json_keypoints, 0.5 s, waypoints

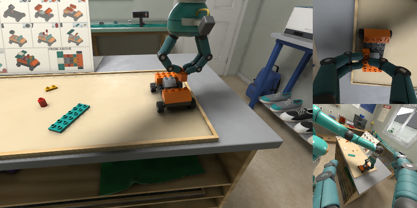R 290 -242 407, 45 86 -23, 84 -33 43, 126, tips 0 -75 146, 12 74 147, -12 74 147. L 553 -26 85, 1 2 -100, -28 96 1, 10, tips 0 15 130, 12 -11 131, -12 -11 131. Base. Head 5 35. Camera 195 8 239, 81 7 -58, 9 -100 0
{"right": {"points": [235.0, -345.1, 435.4, 228.1, -218.0, 376.0, 351.0, -265.9, 438.7], "thumb": [0.0, -74.9, 145.6], "index": [11.5, 73.6, 146.7], "middle": [-11.5, 73.6, 146.7]}, "left": {"points": [552.4, -28.0, 205.0, 549.0, -11.9, 85.2, 557.2, -40.5, 84.8], "thumb": [0.0, 15.5, 129.7], "index": [11.5, -11.3, 130.6], "middle": [-11.5, -11.3, 130.7]}, "base": [0.0, 0.0, 0.000], "head": [0.090, 0.619]}

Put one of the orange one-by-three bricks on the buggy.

{"left": {"points": [555.1, -28.0, 192.0, 551.1, -12.8, 72.4, 558.3, -37.7, 71.8], "thumb": [0.0, 14.2, 128.3], "index": [11.5, -9.6, 129.9], "middle": [-11.5, -9.6, 129.9]}, "base": [0.0, 0.1, 0.000]}
